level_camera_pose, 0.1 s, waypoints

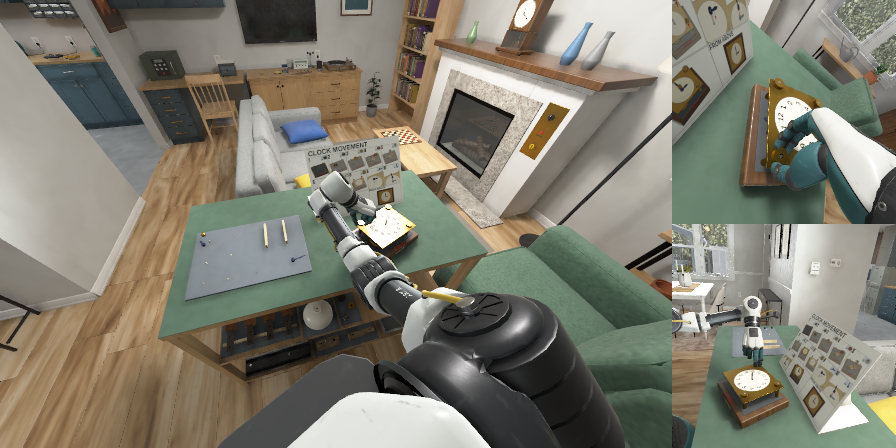R 95 600 590, -1 100 0, 97 0 25, 17, tips 14 29 124, 24 61 125, 6 61 125, -10 42 56, -22 42 51. Base. Head -35 46. Camera 698, 0 72 69, 100 0 0
R524650397499600500597500525017t500500500i500500500m500500500r500500500l500500500 B500500500 E500500

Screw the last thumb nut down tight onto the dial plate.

R524650397500600500593500462002t502515496i499493498m500494497
